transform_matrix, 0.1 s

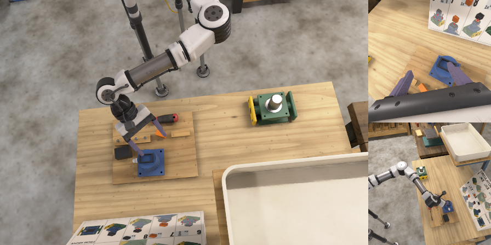R 774 -319 133, 62 17 -76, 27 -96 0, 86. Base. Camera 1072 -254 995, -34 6 -94, 43 90 -9
matrix: 0.736 0.271 0.621 0.774 0.208 -0.962 0.174 -0.319 0.644 0.002 -0.765 0.133; gripper: 0.086
base: 0.000 0.000 0.000

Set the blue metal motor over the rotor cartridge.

matrix: 0.740 0.305 0.600 0.771 0.239 -0.952 0.190 -0.360 0.629 0.003 -0.777 0.120
